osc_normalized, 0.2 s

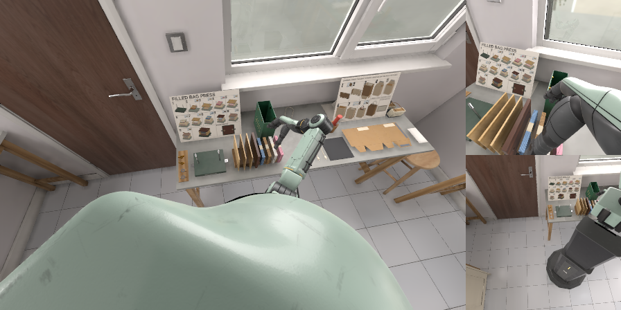R 654 171 963, -34 32 -88, 76 65 -5, 115, tips 19 -13 148, 27 125 149, 5 126 150, -16 126 145. Base. Head 34 60. Camera 85 38 1694, 42 28 -86, 56 -83 0

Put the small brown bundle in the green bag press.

[0.002, 0.002, -0.024, 0.000, 0.000, 0.000, -1.00, 0.000, 0.000, 0.000, 0.000, 0.000, 0.000, 0.000, 0.000, 0.000, 0.000, 0.000, 0.000, 0.000, 0.000, 0.000, 0.000, 0.000]
